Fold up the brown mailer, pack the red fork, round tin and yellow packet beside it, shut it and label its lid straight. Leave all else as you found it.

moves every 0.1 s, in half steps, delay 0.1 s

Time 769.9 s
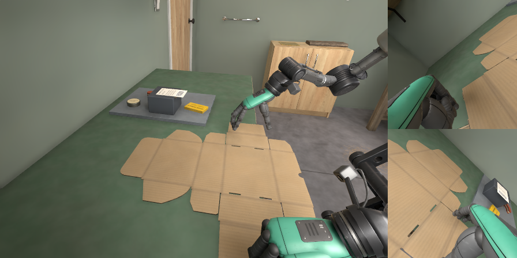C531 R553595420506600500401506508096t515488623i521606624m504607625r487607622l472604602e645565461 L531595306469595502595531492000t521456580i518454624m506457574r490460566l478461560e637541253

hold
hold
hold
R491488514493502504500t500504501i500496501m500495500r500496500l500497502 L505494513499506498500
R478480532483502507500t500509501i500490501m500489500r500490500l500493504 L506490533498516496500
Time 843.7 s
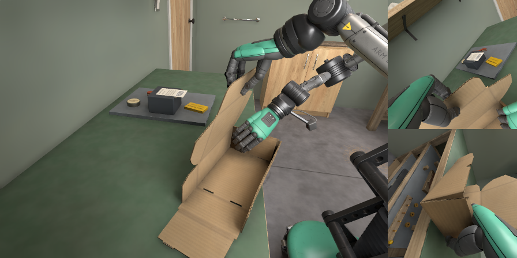C531 R543601400451582530446498416011t515539623i521564625m504566624r487564621l473566609e637558465 L529543380480597515576525439000t516462624i522449626m507451625r487452621l473450609e593536289

R495542512 Li498512495m498511494r501503499
hold
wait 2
Lm498511493
Rr500499500
hold
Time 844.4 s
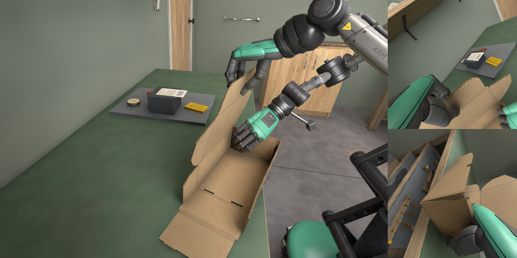C531 R543601400451582529446498416011t515539623i521564624m504566624r487564621l473566609e637558465 L529544380480597515576524439000t515462624i520449626m504451625r488453622l473450609e593536289

Lt503474489i500513494m503509495
hold
Lm501510494
Li497511495m498511493
R495540512509500504500t502517493i500493498m500498500r500497499
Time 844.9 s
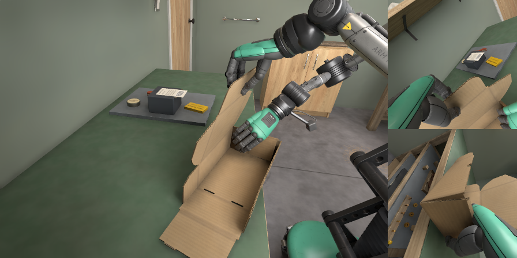C531 R543601400451582529446498416011t515539623i521564624m504566624r487564622l473566609e637558465 L529543380480597515576525439000t517463624i524450625m508452624r488453621l473450609e593536289

R498536513507498501500t504529486i499487496m500494499r501496499
R498532513505496497500t505532482i499484494m500493498r501495499 Li498512495m502509495
R497528511504496495500t505533482i499483494m500493497l500499500
R497522511502498495500
R498518510499498494500
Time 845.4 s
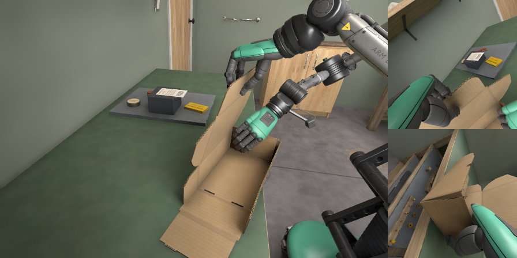C531 R543601400454584529448500415008t515541623i520564624m504564624r488563621l473565609e636556466 L529544380481597515576524439000t515462624i521449625m502452624r488453621l473450609e593536289

R498516510497498495500m501493498
R498516510493498499500
R499516512490500503500
R499518512488500506500
R501518511488500506500t505531483r500494498l500498500
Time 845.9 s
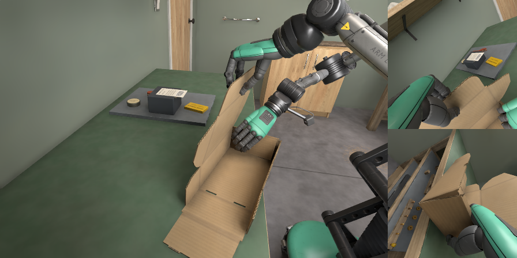C531 R543601400455586523449496414008t514541622i520564624m504564624r488564622l473565609e636556468 L529543380481597515576524439000t515462624i521449626m502452624r488453621l473450609e593536289

R501518511488500506500
R501518511486500507500 Lt501475489i499514494
R501518511484500508500i500486495l500496499
R500518509487500509500t507532483i500489496m500495498l500495499
R500516509t508532482
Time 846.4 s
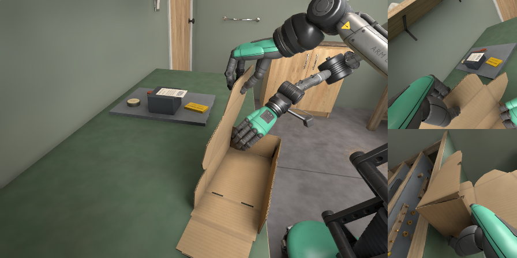C531 R543602401450585515448485416006t513541623i521560624m504563624r487565622l473568610e641556470 L529543380481597515576525439000t517462624i523448626m502453624r488455621l473450609e593536289

hold
Rt509532482
hold
Lt498475489m503509495
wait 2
R499518507499496503500t509532482i500491496l499494499
R499518507505494502500
R499518507509494500500t510532482
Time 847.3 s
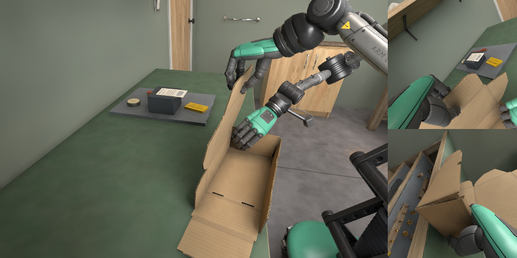C531 R543602401451586516449487415005t513541623i521560624m504563624r487565622l473568610e641556470 L529543380481597515576525439000t517462624i524448626m502453624r488455621l473450609e593536289

R499518507509496500500i499490496 Lt497475489i496515493m503509494
R500518504511496499500i499489496m500494498
R500520504511496499500
R500520504512496498500t508530483i499487496
R500520504512498498500i499487495
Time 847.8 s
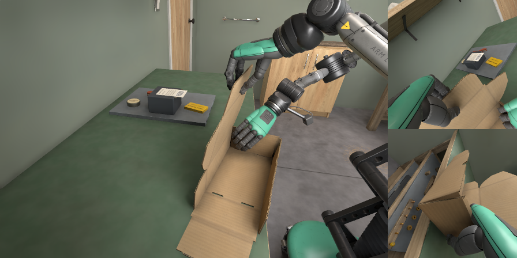C531 R543602401453585523452497412005t515542622i521562624m504563624r487564622l472565609e637555469 L529543380481597515576525439000t516462624i521448626m502452624r488454621l473450609e593536289

R500520504511500499500 Lt498476489i499516493m503510494
Rl501499500
hold
hold
Rt507527486i500488496m500495498l500498500
R498526505505502504500t506523489i500491497m500496498r501495499
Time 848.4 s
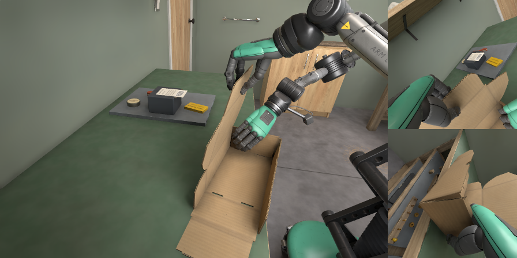C531 R543602402454585526453502412005t515543622i520562624m504563624r487564621l473564609e636554468 L529543380481597515576525440000t517462624i525449626m503453624r488455621l473450609e593536289

R498530505505502506500t506519491i500493498m500497499r501496499l500499500
R497532508506500508500t503517492m500499500r500497499l500501500
R496534509507500510500t502516493i500494498
R497536508t502515494i500495499r500498499 Lt496475489i495517492m502509495
Rt502514495m500499500l500499500
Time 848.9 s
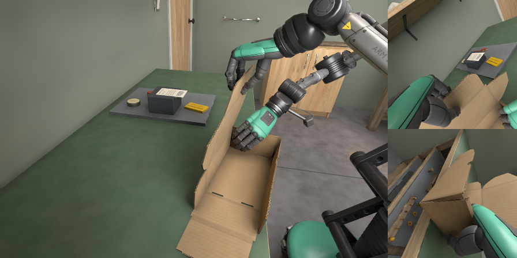C531 R543601401451583528452501412006t515541622i521562624m504563624r488563621l472564609e636555468 L529543380480597515576525440000t517462624i525449626m503453624r488455621l473450609e593536289

Rt502513495i500496499
Rr500499500 Li501516493m503511493r500502499
hold
Rt502512495m501500500
Ri499497499 Lm501509494
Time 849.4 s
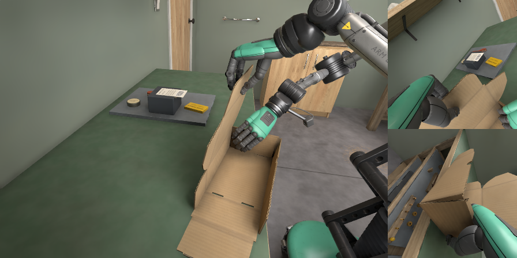C531 R543602401451583528452501412006t515541623i521562624m504564624r488564622l472564609e636555468 L529543380481597515576525439000t515462624i517449625m504452624r488455621l473450609e593536289

hold
Lm500508496
Rt502512496m499499500 Lt497475489m498506497
hold
Lm499508496
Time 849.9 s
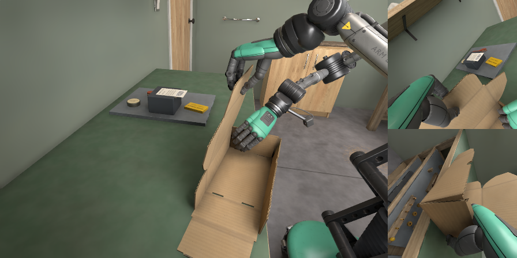C531 R543602401451583528452501412007t515541623i520562624m504564624r488564622l472564609e636555468 L529543380481597515576525439000t515462624i517449625m506451624r488455621l473450609e593536289

R498536510t502510496
R498538510507500510500t502508497i500498500m500501500
R497540511508500511500t502507498i500499500l500501500
R497542511508500511500t501506498
R499542512508498511500t501506498
R499542512510498511500t501505498i501500500l500499500
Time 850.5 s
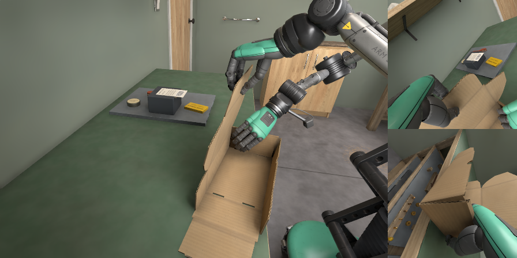C531 R542602401450582528452501412008t515540623i520562624m504565624r488564622l472565609e636555467 L529543380480597515576525439000t515462624i517449625m506451625r488455621l473450609e593536289

Li502517492m499509495
Rm500501500
R499542512507500510500 Lt497476490i501516493
Rt500505499 Lt496475489i497514494
hold
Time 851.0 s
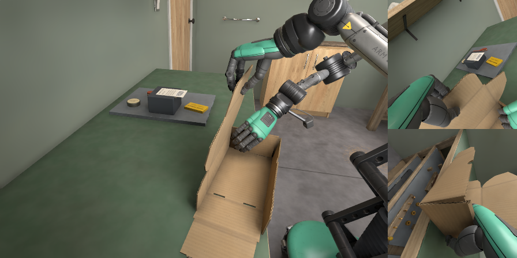C531 R542602401450581529452501412009t515540623i521563624m504566624r488564622l473564609e636556467 L529543380480597515576525440000t516462624i521449626m502453624r488456620l473450609e593536289

Lt497477490i502518492m503509495
hold
R500544513
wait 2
Rt501511496i499497499m500498500
Rt502518492i499493498m500496499r500497499
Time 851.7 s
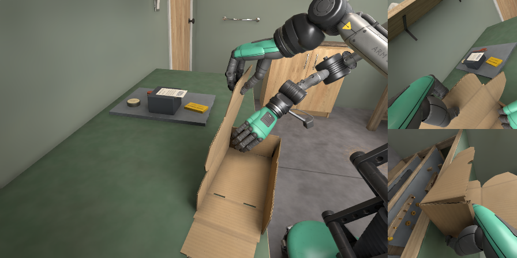C531 R542602401450582528452501412009t515540623i521562624m504566624r488564622l472564609e636556467 L529543380480597515576525439000t515462624i518448625m506452625r488455621l473450609e593536289

R498546514t503518492
Rt503518492i500493498l500499500
hold
R498548514
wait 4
Lt496477490i501518492m499509495
hold
Li500517492r501502499
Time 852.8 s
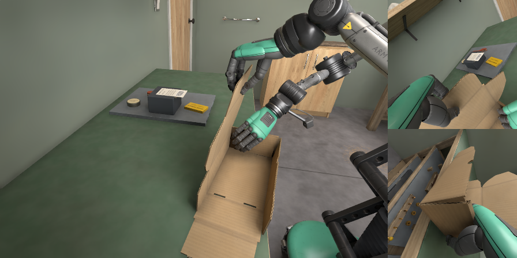C531 R542602401450582528452501412006t515541623i521561624m504564624r487564621l472564610e636556467 L529543380480597515576525439000t515462624i519448626m504452625r488455621l473450609e593536289

Li498513494m502507496
hold
hold
Rt504527486i499488496m501495498r500496499
Rt505532483i499486495m501494498
Rt505532482l500499499
Ri500486494m500494498r501495499l500498499 Lt494477490i498515494
Rt505532482
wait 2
R499544512
R500538513
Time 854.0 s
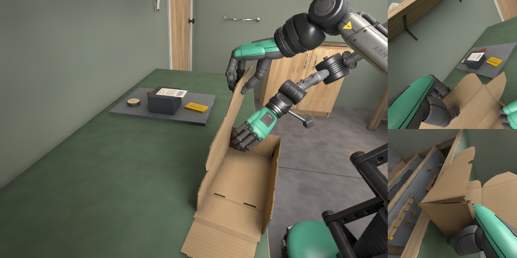C531 R542602401450582528452501412005t515541623i521561624m504562624r488563622l472563609e636556467 L529543380480597515576525440000t516462624i523448626m502453624r488456620l473450609e593536289

R499534512
R499530512
R499526512
R499522512
hold
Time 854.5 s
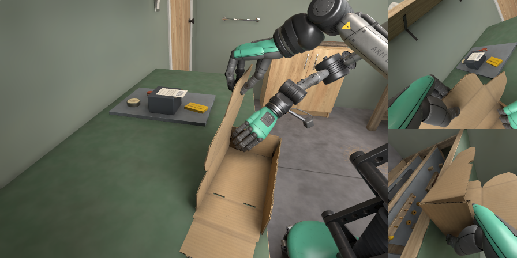C531 R542602401450582529452502412005t515542623i521561624m504563624r488563622l472563609e636556467 L529543380481597515576525440000t516462624i523448626m502453624r488456620l473450609e593536289

Lm503508495
hold
hold
Lt493476489m498506496
hold
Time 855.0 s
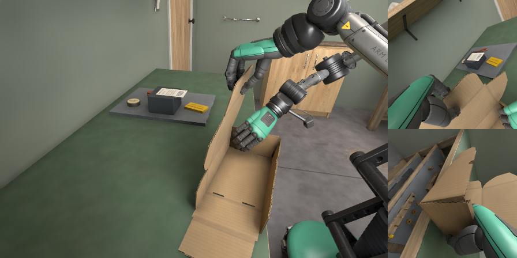C531 R542601402450581530452502412005t515542623i521561624m504563624r488563622l472563609e636556467 L529543380481597515576525440000t517462624i523449626m508452624r488456620l473450609e593536289

hold
R500520509506498508500t504528486i499488496m500495498 Lt493479491i497512495
R499518507507498505500t503524488i499490496m500496498r500496499 Lt493480492m500506497
R499516507506500503500t503521490i499491497m500497499 Lt493481492r500501499
R498514505506500503500t502520491i500491497l500499500 Lt494482493i499513494
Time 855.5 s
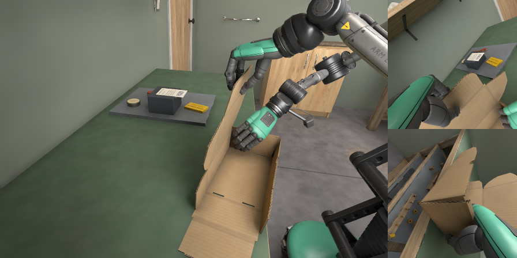C531 R543601402451581531452504412005t516542623i521562624m504563624r488563622l472563609e636555467 L529543380481597515576525440000t516462624i522448626m505452624r488455620l473450609e593536289

R498512505507500501500t502518492i500491497m500497499 Lt494483493
R498510505506500499500t502517493i500492498 Li498512495m499506497
R497510508504498500500t502516493 L499510503499496498500i497511495
R497510511504496503500r500497499 L500510504498494496500
R495510516503492501500t501515493m500498499 L496508509496490493500t495484494i499513495
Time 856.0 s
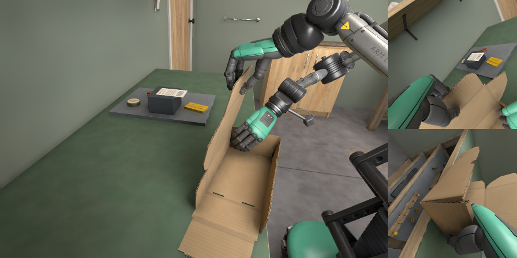C531 R543601402453582533453508412006t516542623i521563624m504564624r488563622l472562609e634555467 L529543380481597515576524440000t515462624i521448626m504451625r488455620l473450609e593536289

R495510521503488501500 L487506514494486489500
R494510523501484502500m500497499 L478504518493484483500e476478540
R495510525501484502500t501515494 L474502518493484479500
R494510523501484502500 L476502515493486479500
R495510521501486502500 L482500509494486485500i499512495l500499500
